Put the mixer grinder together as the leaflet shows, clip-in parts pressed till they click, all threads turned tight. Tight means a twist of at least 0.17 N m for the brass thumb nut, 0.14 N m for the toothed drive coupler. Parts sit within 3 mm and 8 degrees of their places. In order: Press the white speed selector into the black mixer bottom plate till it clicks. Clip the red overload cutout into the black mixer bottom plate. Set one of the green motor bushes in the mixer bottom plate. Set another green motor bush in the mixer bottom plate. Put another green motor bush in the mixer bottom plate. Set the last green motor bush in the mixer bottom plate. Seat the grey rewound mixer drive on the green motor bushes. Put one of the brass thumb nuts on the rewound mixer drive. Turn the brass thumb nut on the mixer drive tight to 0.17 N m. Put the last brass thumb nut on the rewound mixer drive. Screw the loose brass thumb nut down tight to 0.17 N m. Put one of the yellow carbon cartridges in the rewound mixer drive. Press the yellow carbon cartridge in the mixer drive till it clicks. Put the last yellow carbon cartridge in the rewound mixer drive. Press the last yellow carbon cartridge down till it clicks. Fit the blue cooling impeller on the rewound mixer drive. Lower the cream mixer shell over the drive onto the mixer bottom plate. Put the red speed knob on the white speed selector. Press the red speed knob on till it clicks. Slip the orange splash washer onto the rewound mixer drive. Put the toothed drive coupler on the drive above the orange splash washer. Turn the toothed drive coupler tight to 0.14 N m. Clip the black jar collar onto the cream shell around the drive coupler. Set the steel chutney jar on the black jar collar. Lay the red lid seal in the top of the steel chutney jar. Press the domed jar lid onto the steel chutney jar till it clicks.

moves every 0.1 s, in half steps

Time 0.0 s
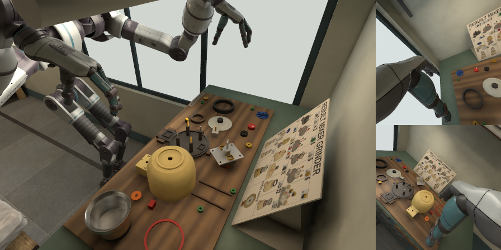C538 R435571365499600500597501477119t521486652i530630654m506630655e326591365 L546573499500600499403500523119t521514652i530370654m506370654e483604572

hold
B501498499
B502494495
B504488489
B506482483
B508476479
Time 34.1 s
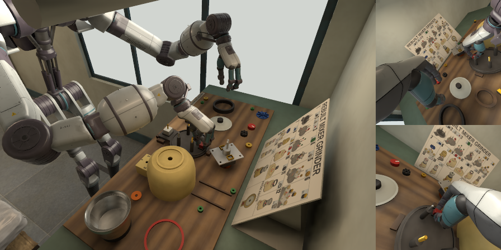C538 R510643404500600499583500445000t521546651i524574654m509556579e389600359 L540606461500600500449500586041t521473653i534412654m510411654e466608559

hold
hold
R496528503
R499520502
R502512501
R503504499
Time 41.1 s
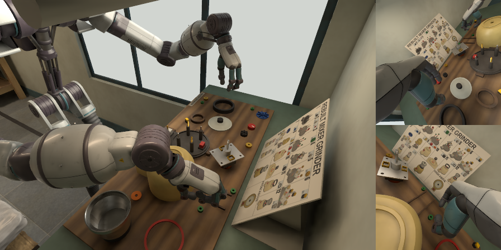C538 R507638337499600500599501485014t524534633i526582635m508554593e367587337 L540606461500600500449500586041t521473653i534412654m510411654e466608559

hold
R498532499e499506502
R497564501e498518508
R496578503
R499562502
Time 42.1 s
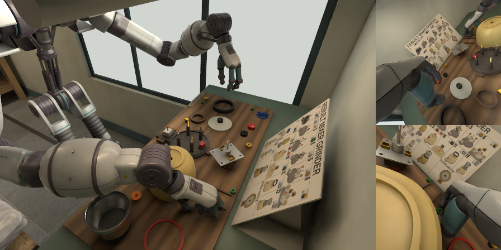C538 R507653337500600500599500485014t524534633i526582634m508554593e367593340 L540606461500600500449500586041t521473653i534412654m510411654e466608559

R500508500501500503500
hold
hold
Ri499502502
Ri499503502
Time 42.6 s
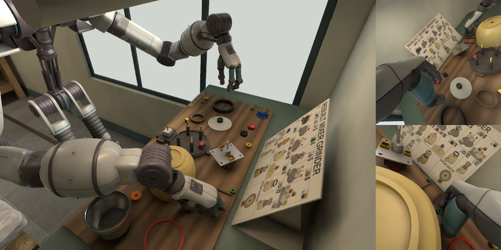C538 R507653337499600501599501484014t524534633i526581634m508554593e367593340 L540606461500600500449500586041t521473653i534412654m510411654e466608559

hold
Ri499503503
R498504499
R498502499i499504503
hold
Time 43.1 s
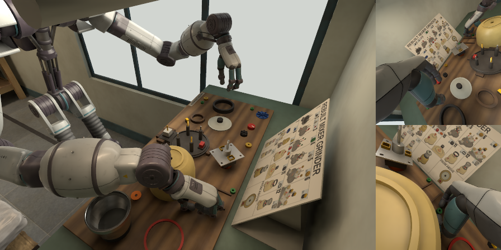C538 R506653337499600501599501485014t524534633i526582635m508554593e367593339 L540606461500600500449500586041t521473653i534412654m510411654e466608559

hold
hold
Rt500502500i500498501
Rt500505500i501495500
R500504500
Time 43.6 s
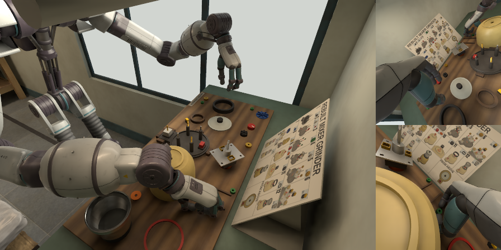C538 R507653337499600501599501485012t524535633i526581635m508554593e367593339 L540606461500600500449500586041t521473653i534412654m510411654e466608559

Ri501495500
Ri500495500
Rt500501500
Rt499502500i500496500
Rt500503500i501496500
Rt500499500i500500501
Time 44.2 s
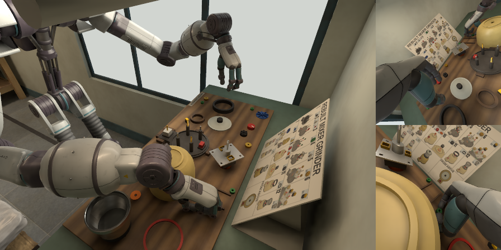C538 R507653337499600501599501484004t524540633i527574635m508554593e367593340 L540606461500600500449500586041t521473653i534412654m510411654e466608559

Rt500501499i500499499m500500499
Rt500504498i500497498m500499496
Rt501506498i501495498
R500494500m500500496
R500476500i501495499m500500496
R500452500t501505498m500500496
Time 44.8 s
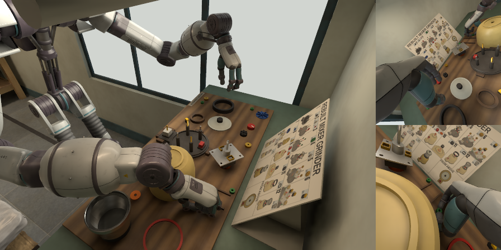C538 R506652337499600501599502485003t525541633i527573635m509554588e367592339 L540606461500600500449500586041t521473653i534412654m510411654e466608559

R501428498t500506498i500494498m500500496
R501414507m500500496e501464482
R498400524i501494498m500500496e502462480
R495396550e503466483
R492410576t501506498m500501497e505476491
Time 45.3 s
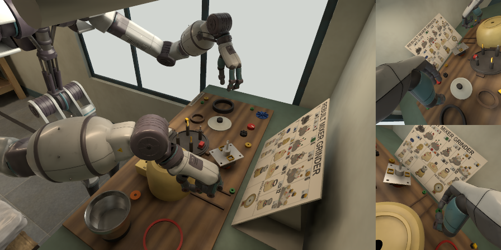C538 R506630341499600500599501484002t524541633i527573635m509554581e367585335 L540606461500600500449500586041t521473653i534412654m510411654e466608559

R492426596
R491444610
R489462618i501494497m500501499
R487476621502498501500
R489488622e525510516
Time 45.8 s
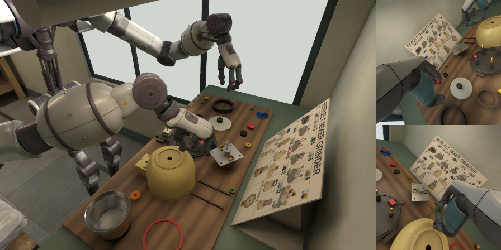C538 R503616368499600500599501485003t524541633i527573635m509555579e371584336 L540606461500600500449500586041t521473653i534412654m510411654e466607559

R487504621
R488518615
R488536599
R491546573
R494546543
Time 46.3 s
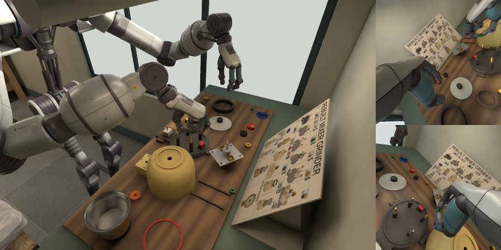C538 R500622394499600500599501485003t524541633i527573635m509556579e376590343 L540606461500600500449500586041t521473653i534412654m510411654e466608559

R497536521
R500522509
R501510503
hold
hold
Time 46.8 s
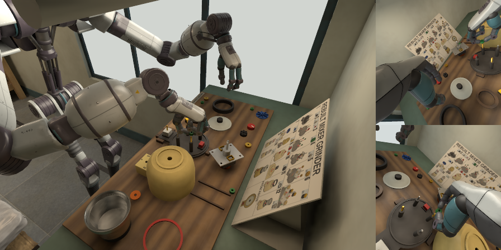C538 R500627397499600501599501485003t524541633i527573635m509556579e376593344 L540606461500600500449500586041t521473653i534412654m510411654e466607559

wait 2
R498504499
R497508501498500499500
R497512501
R497512501
R500514500
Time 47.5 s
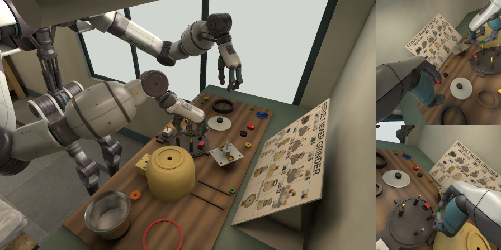C538 R500628397499600500599501485003t524541633i527573635m509556579e375594344 L540606461500600500449500586041t521473653i534412654m510411654e466608559

R500514500
Re501496498
hold
hold
hold
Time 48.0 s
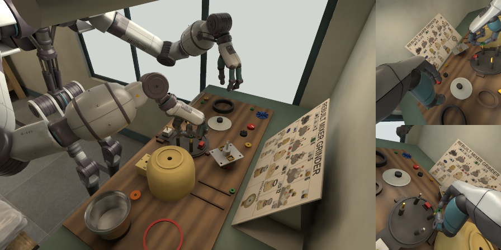C538 R500630397499600500599501485003t524541633i527573635m509556579e375594344 L540606461500600500449500586041t521473653i534412654m510411654e466607559

hold
R500510500
R500520500
R500528500
R501526498
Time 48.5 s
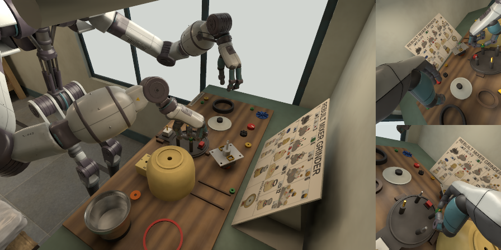C538 R500634397499600500599501485003t524541633i527573635m509556579e374595345 L540606461500600500449500586041t521473653i534412654m510411654e466608559

R501520498
R498514499
hold
hold
R500502500
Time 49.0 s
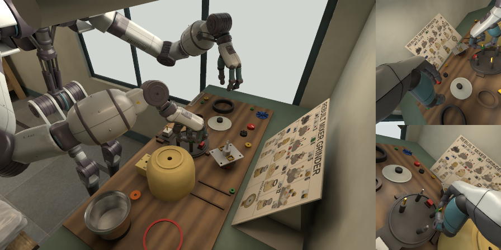C538 R500636397499600500599501485003t524541633i527573635m509556579e373597345 L540606461500600500449500586041t521473653i534412654m510411654e466607559

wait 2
Lt500501500i499498501m499501500
Lt500509502i498487503m498511495
Lt500524502i495473502m498526475
Lt500534500i491467499m499533451
Lt500531497i491473496m500522452
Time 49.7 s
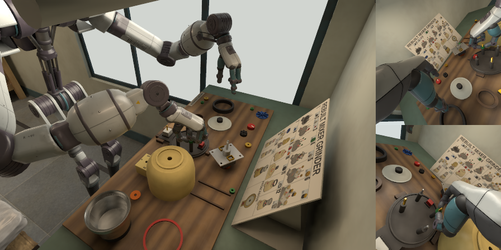C538 R500636397499600500599501485003t524541633i527573635m509556579e373597345 L540606461500600500449500586069t521502655i527380656m507444616e466608559

Li493485496
Lm501500486
hold
Lm501499496
Rt501503499i501497498 Lt500493501i499504501
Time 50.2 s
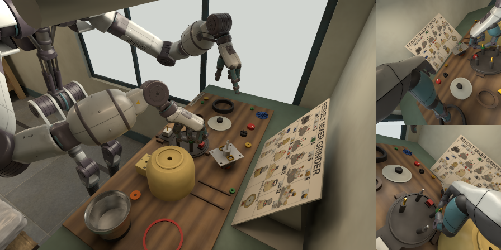C538 R500636397499600500599501485003t524541633i527573635m509556579e373597345 L540606461500600500449500586085t521513652i522371653m509446593e466608559

Rt499500500i500499500 Lt500489502i499507502m500500499
Rt500499500i500501500 Lt500487501i500510501
Lt500488500i500510501
Rt500499500i500501500 Lt500490500i500510500
Rt500499500i500501500 Lt500491500i500510500
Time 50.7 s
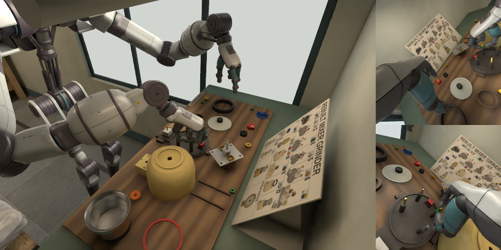C538 R499637397499600500599501485006t524539633i527574635m509556579e373597345 L540606461500600500449500586060t521496653i521385655m508446593e466608559

Rt500495500i499505500m500500501 Lt500492499i500510500
Rt500492501i499509500m500499506 Lt500491493i500510495
Rt500495500i499506500m500500507 Lt502490486i501510489
Rt500499500m500500507 Lt502491484i502510485
Rt500502500m500500507 Lt502494488i503509485
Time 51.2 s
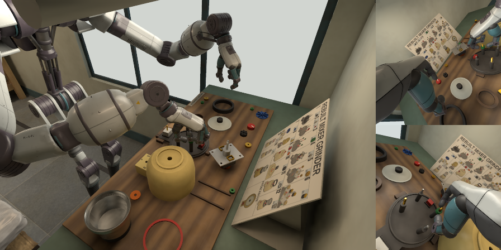C538 R500637397499600500599501485015t524533633i526582635m509555587e373597345 L540606461500600500449500586033t523479638i523405641m508446593e466608559

Rm500499506 Lt501494492i502509491
Rm500499505 Lt501492496i502509496
Lt500490498
Rm500500501 Li501505500
Lt500502500i500502499
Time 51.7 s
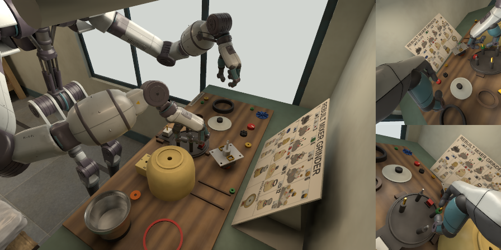C538 R500637397499600500599501485013t524535634i526582635m509554593e373597345 L540606461500600500449500586017t524468633i526416635m508446593e466608559

Lt501493497i502513496m500500497
Lt500501500i500501500m501500500
Lt500498500m500500501
hold
R500486500 L505500503500498500500t500499501
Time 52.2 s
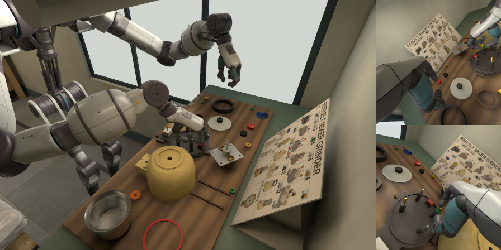C538 R500637397499600500599501485013t524535633i526582635m509554593e373597345 L540606461500600500449500586015t524467633i526418635m508446593e466608559

R499464497 L518500508500492500500
R494438485500498500500 L533502514500486500500
R485422469499496502500 L542504519500480500500
R475414447500494500500e476450457 L548508520500476500500
R462418424502492501500e456446448 L556510522500470500500
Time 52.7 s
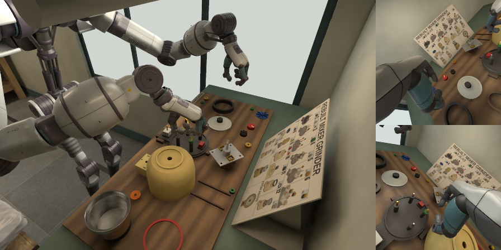C538 R496620390500600499599500488013t524535633i526582635m509554593e372590340 L550607465499600500436500577014t524466634i526417635m508446593e467607558

R453430407502490501500e438450447 L560516524500462500500
R449444398502488501500e429456451 L562520525501456498500
R447458395502488501500e421462453 L560524524501454498500
R446470392502490501500e418466459 L557530525501454498500
R448478396500492500500 L554532523501454498500
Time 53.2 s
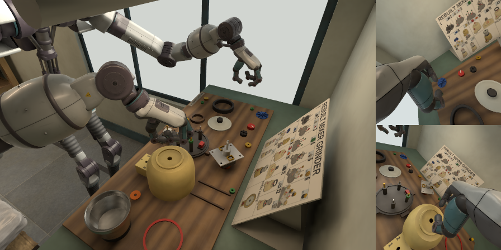C538 R485609367499600500600501497013t524535633i526582635m509554593e354579328 L563612471498600499414499552014t524466634i526417635m508446593e467607555

R452486405500492500500 L552536522502454497500
R459496422 L548546520502454497500
R470500440502496501500 L547552519502454497500
R482500462 L543556517501458498500
R494500483 L534558512501464498500
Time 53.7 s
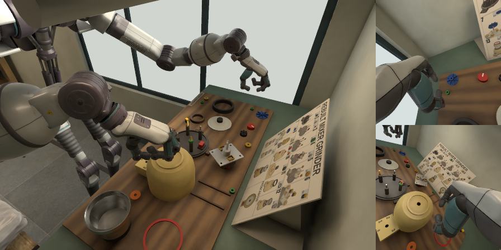C538 R475607349499600501600501502013t524535633i526582635m509554593e341575324 L575623476499600499401499516014t524466634i526417635m508446593e467610549

L524556511501472498500
R500500500 L515550506501480498500
L509540505501486498500
L503530502
L502522501501498498500
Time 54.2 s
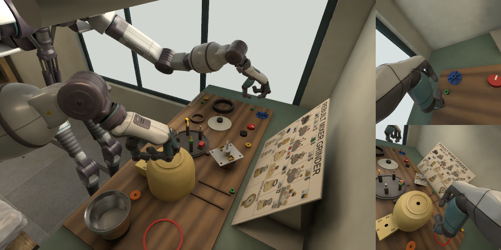C538 R475607348499600501600501502013t524535633i526582635m509554593e340575323 L579635477499600499400499499014t524466634i526417635m508446593e465613545

L500512500
L500506500
hold
hold
hold
L499532497
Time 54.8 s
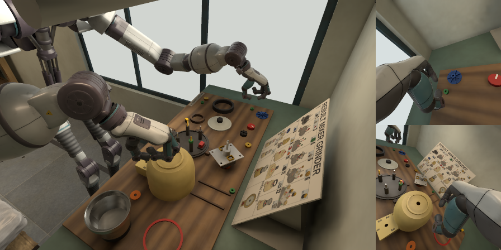C538 R475607348499600501600501502013t524535633i526582635m509554593e340575323 L579636477500600499400500499014t524466634i526417635m508446593e464614545

L500562496501500498500
L499576497
L501556498
L500540500
L499530502
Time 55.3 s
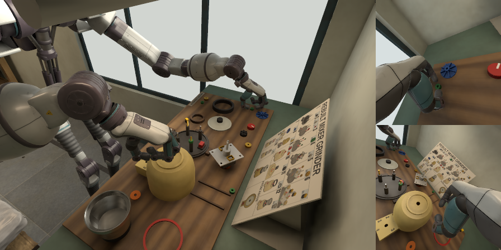C538 R475607348499600501600501502013t524535633i526582635m509554593e340575323 L579651477500600500400500499014t524466634i526417635m508446593e461618544

L499514502
hold
L500504500
Li500500501
hold
hold
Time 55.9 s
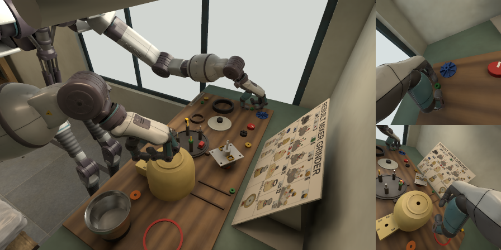C538 R475607348499600501600501502013t524535633i526582635m509554593e340575323 L579652477501600500400501499014t524466633i526418635m508446593e460618544

hold
Li499499501
hold
Li499499502
L500502500t499500499i499498502
hold
L500502500t500500499
Lt500500501
hold
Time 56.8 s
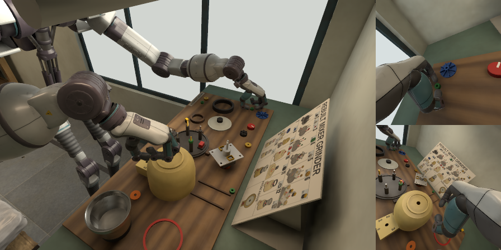C538 R475607348499600501600501502013t524535633i526582635m509554593e340575323 L579651477501600500400501499014t524466633i526418635m508446593e460618544

hold
Lt501499500i500501501
Lt501495500i501505500
hold
Lt500496500i501506500
Li500505500
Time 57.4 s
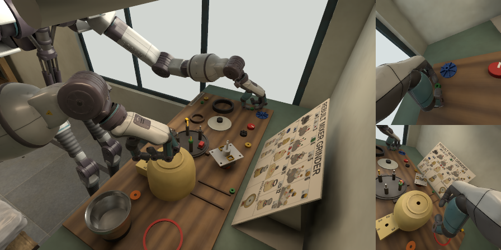C538 R475607348499600501600501502013t524535633i526582635m509554593e340575323 L580651477501600500400501499007t525462634i526422635m508446593e460618544

Li500505500
Lt500499500i501505500
Lt500497500i501505500
Lt500499499i500501499m500500499
Lt500497498i500503498m500500497
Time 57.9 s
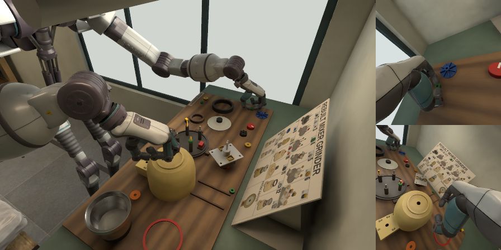C538 R475607348499600501600501502013t524535633i526582635m509554593e340575323 L579651477501600500400501499004t524461634i527427636m508446593e460618544

Lt501495497i501505497m500501496
L498486499i501505498m500500496
L499466497t500494498i501506498m500500496
L493440492500504500500t500494498m500500496
L482428483502508501500m500500496
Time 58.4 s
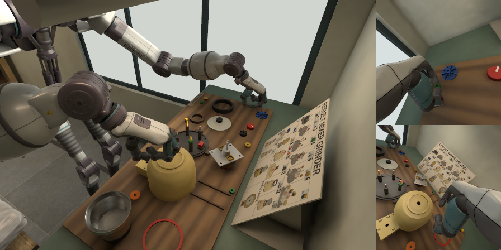C538 R475607348499600501600501502013t524535633i526582635m509554593e340575323 L579646476501600500400501500003t524460633i527427635m509446587e462617544

L465422469502514501500m500500496
L447424455500520500500
L432432441500524500500m500500496e503496506
L423442432499528502500
L417456426501530503500
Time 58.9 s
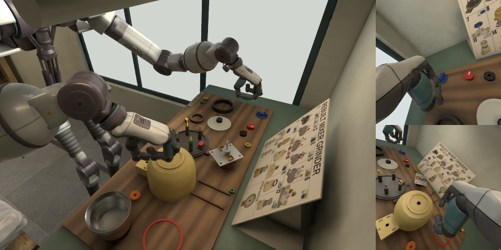C538 R475607348499600501600501502013t524535633i526582635m509554593e340575323 L565628465501600500401501517003t524460633i527427635m509446581e463616545

L415466423501532503500m500499498
L411478421499536502500
L411484421499538502500
L411494421499538502500
L410498420498536503500
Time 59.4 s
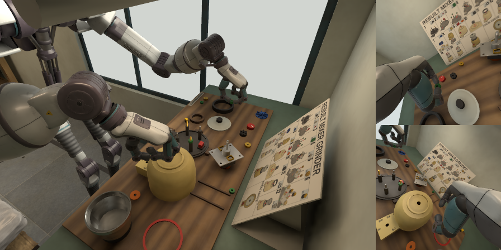C538 R475607348499600501600501502013t524535633i526582635m509554593e340575323 L544622445502600501411501546003t524460633i527427635m509445579e461618542

L411502418498534503500
L411502418501532503500
L411502421499530502500
L413502422499526502500e494508469
L422508431499522502500e493510471
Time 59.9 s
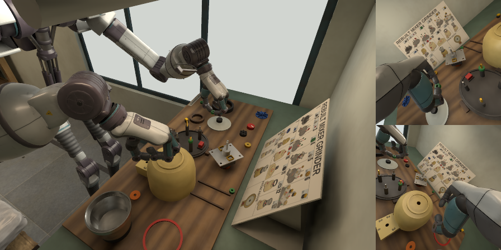C538 R475607348499600501600501502013t524535633i526582635m509554593e340575323 L522622425501600500426501567003t524460633i527427635m509445579e459622535

L435514441499518502500
L453524460499512502500
L471524474499508502500
L486518488
L496510495500502500500
